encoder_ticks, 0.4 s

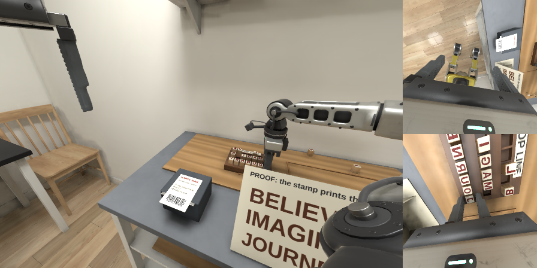R joints 41 106 -47 105 -79 82 -27, 301 -518 62, 0 0 -100, 49 -87 0, 28. L joints 128 10 -76 77 -55 115 -100, 342 5 356, 0 0 -100, 0 -100 0, 110. Torso joints 311. Base. Camera 112 -57 396, 71 -56 -43, -62 -78 0
2512,3259,1515,3243,1145,2984,1745,28,3504,2159,1188,2919,1425,3362,910,110,311,0,0,2048

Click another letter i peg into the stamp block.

2561,3383,1433,3257,1215,2955,1807,32,3504,2159,1188,2920,1425,3361,911,110,311,0,0,2048
